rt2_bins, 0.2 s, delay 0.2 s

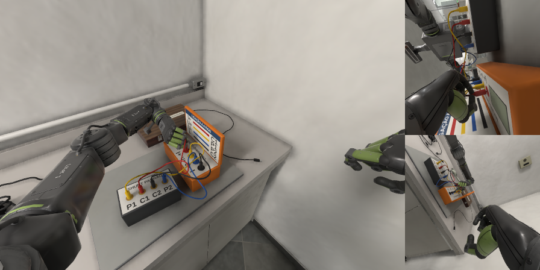R 385 -199 1191, 48 12 -87, 25 93 27, 14, tips 17 27 106, 17 68 108, 6 44 74, -10 40 66, -21 39 60. L 528 234 1019, 21 -85 -48, 94 30 -12, 0, tips 16 -38 106, 19 -53 108, 7 -45 63, -10 -41 56, -22 -41 51. Base. Camera 102 27 1440, 74 26 -63, 33 -94 0

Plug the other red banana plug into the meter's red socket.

0 128 128 128 128 128 128 218 128 128 128 128 128 128 128 128 128 128 128 128 128 128 128 128 128 125 128 128 128 255 128 128 128 128 128 128 128 128 128 128 128 128 128 128 128 128 128 128
